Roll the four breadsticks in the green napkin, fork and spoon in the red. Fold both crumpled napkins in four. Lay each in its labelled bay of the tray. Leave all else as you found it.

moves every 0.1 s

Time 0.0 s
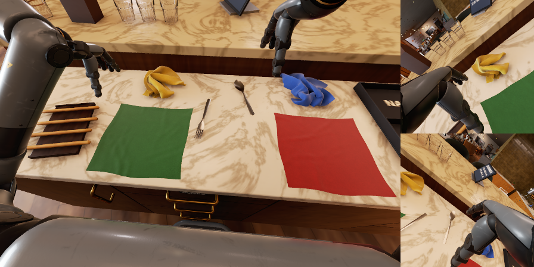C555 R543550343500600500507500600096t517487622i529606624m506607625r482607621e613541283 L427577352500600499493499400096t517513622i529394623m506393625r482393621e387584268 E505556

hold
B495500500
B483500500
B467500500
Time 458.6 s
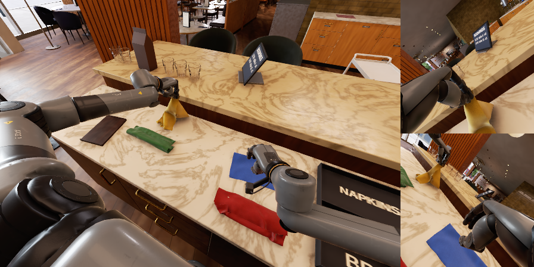C545 R547617332499594535498465594026t516525623i525568625m506568625r485568621e620565239 L467607420515594530457533416000t513455623i523454623m506443627r488456619e401556310 E529546

R504499498502500500500 L498468492505501497500e489479490
R504500497502500501500 L498468492505501497500e490477489
R504500498502500500500 L498468492505500497500
R504499498502500500500 L499469492504500497500
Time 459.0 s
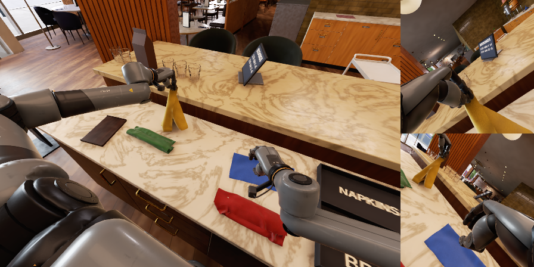C545 R549618331499592538498462592026t516525623i525568625m506568625r485568621e620566236 L466594417519591537459542419000t513455623i523454623m506443627r488456619e397548305 E529546

R503499498503500500500 L501469491504501498500
R503499498503500500500 L505466489504501498500
R504499498503500500500 L508465487504502498500
R505499498503500500500 L511468487504502498500
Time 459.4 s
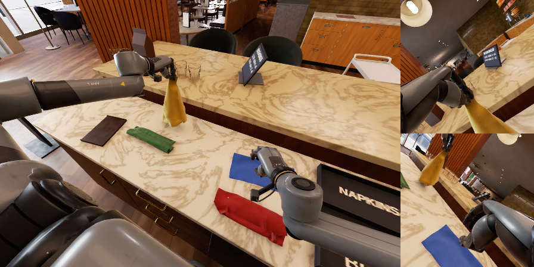C545 R550617331499591541497459591026t516525623i525568625m506568625r485568621e621567233 L468581413522588542459548422000t513455623i523454623m506443627r488456619e395539301 E529546

R504499498503500500500 L512470487504502498500e504471491
R503499499 L515473487503502498500e510460491
R503499499502500500500 L515480487501503498500e512463493
R504499500 L512483488501503498500t508473487e507476494
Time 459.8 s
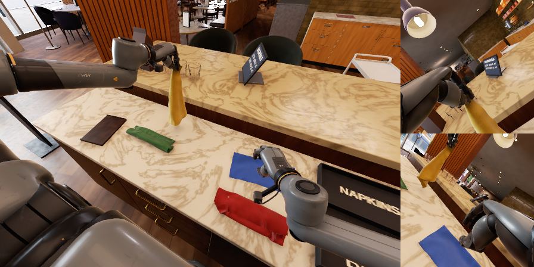C545 R551616330499589545497455589026t516525623i525568625m506568625r485568621e622567231 L474566407526585546458553426000t512455623i523454623m506444627r488456619e398523297 E529546

R503500499502500501500 L511483488501502499500e502486493
R503499499 L515482485502502499500e502489494
R504499499502501500500 L519483482502503498500
R504499499 L520487481501504499500
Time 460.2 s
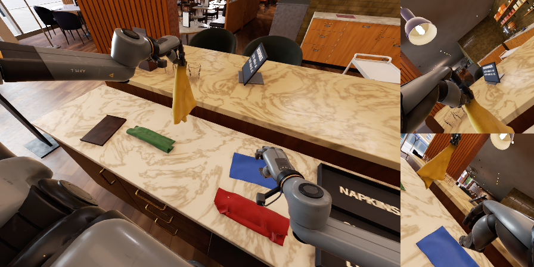C545 R553615330499588548498452588026t516525623i525568625m506568625r485568621e622567229 L481559401529583548456556430000t512454623i523455623m506444627r488456619e399518294 E529546

R504500499 L521492481500504499500
R504500499 L521496481500503500500
R504500499 L522497481500503500500
R504500499 L523499480500504500500
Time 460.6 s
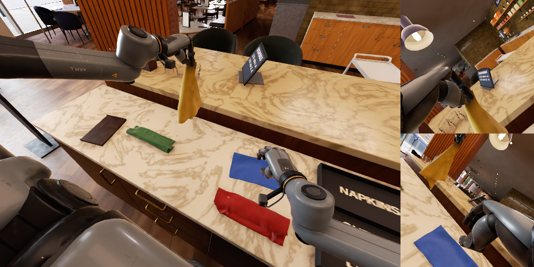C545 R555615330499588548498452588026t516525623i525568625m506568625r485568621e623567227 L491557393532583546453556432000t512454623i523455623m506444627r488456619e400515293 E529546

R503500499 L524499479500504500500
R503500499e502495498 L526499479500504500500
R504500499 L527499478500504500500
R504500499 L528499477500504500500
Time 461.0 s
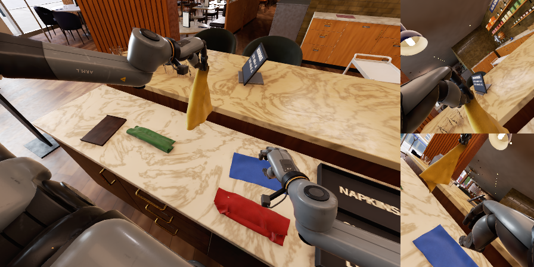C545 R556616329499588548498452588026t516525623i525568625m506568625r485568621e623566226 L502556384535583544449556435000t512454623i523455623m506444627r488456619e402514294 E529546

R504500499 L529499477500504500500
R503500499 L530499476500505500500
R503500499 L530500475500505499500
R503500499 L529500476500505499500
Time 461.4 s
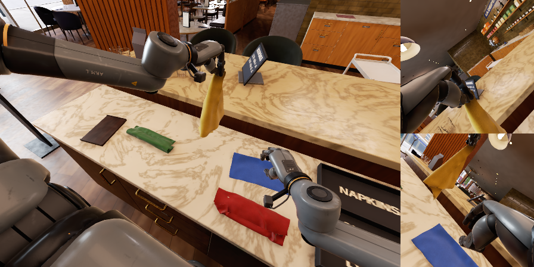C545 R558616329499588548498452588026t516525623i525568625m506568625r485568621e623565225 L515556373538583542445556438000t512454622i523455623m506444627r488456619e406511297 E529546

R503500499 L526499479500504500500
L521499483500503500500
R502500499 L515500488500502500500
L507500494
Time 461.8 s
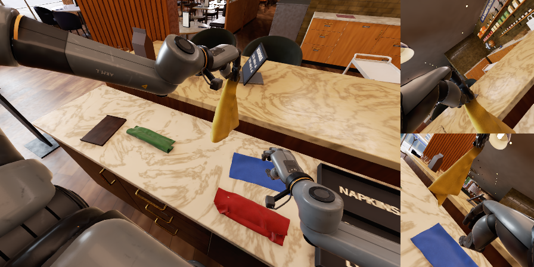C545 R559616329499588548498452588026t516525623i525568625m506568625r485568621e624565224 L524556366539583540442556441000t512454622i523455623m506443627r488456619e412507299 E529546

L501500498500501500500
hold
hold
hold
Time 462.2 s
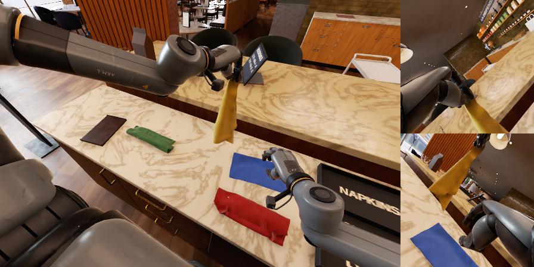C545 R559616329499588548498452588026t516525623i525568625m506568625r485568621e624565224 L525556366540583540442556441000t512454622i523455623m506443627r488456619e412507298 E529546

R500500500
hold
E498500
E483500
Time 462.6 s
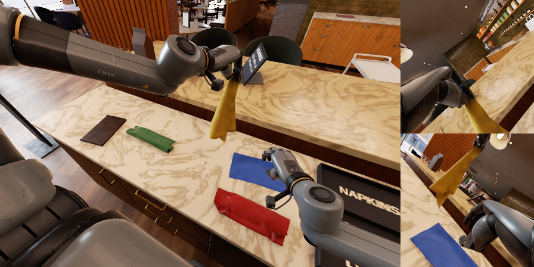C545 R559616329499588548498452588026t516525623i525568625m506568625r485568621e624565224 L524556366539583540442556441000t512454622i523455623m506443627r488456619e412507298 E528546

E458500
E437500
E435500
E454500
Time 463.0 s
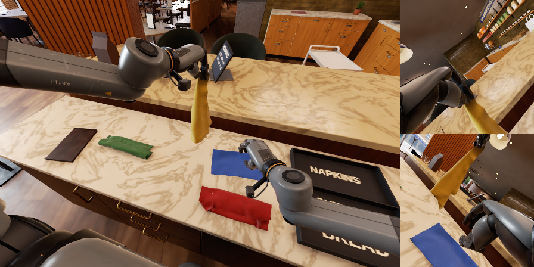C545 R537616339489588547480452585026t516525623i525568625m506568625r485568621e622565250 L495556368530583547456556430000t512454622i523455623m506443627r488456619e399507278 E516546

hold
hold
hold
hold
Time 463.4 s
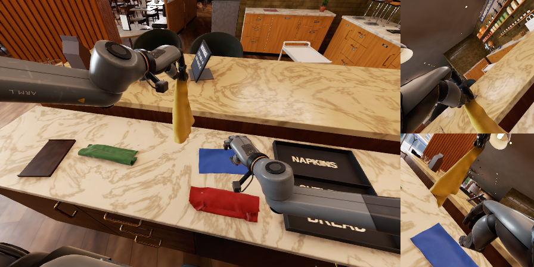C545 R527616341485588545473452583026t516525623i525568625m506568625r485568621e620565260 L484556367526583550462556427000t512453622i523455623m506443627r488456619e396507270 E512546

hold
hold
hold
hold
